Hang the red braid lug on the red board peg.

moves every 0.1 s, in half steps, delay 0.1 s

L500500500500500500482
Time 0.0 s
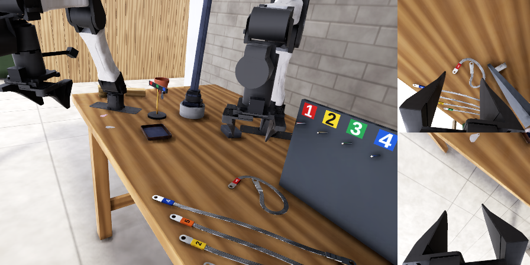C525 R410566413501600499598499479075 L537567389499600501598501479075

L498500497500506500500
L492500491497514499467
L487502482496524500500
L482510478496530500494
L483528475497534499500
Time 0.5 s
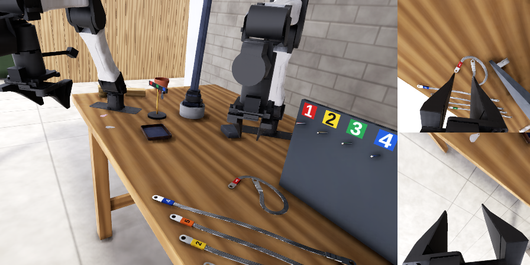C525 R410566413501600499598499479075 L536566388499600500596501471038

L484548477501536497500
L485564479502532496500
L487576482502530496500
L494578490502522496500
L498570497502514496500
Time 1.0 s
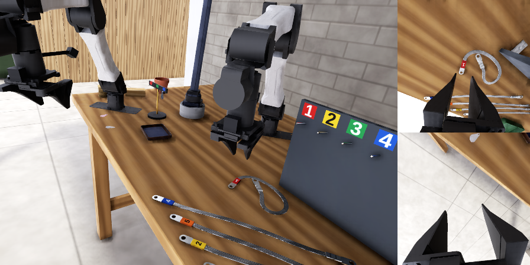C525 R410566413501600499598499479075 L532576384499600500585500448032

L500556500
L501542502
L503530501
L503522501
hold
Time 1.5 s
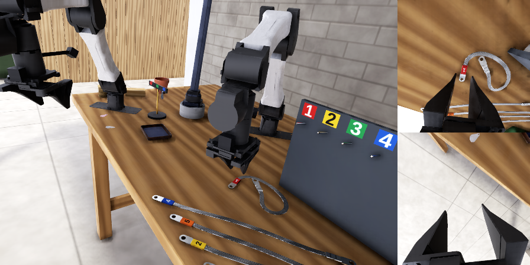C525 R410566413501600499598499479075 L532586383500600500583500444032

hold
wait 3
L502526503504502500500
L503536505505500501500
L501544506506500503500
L502544503
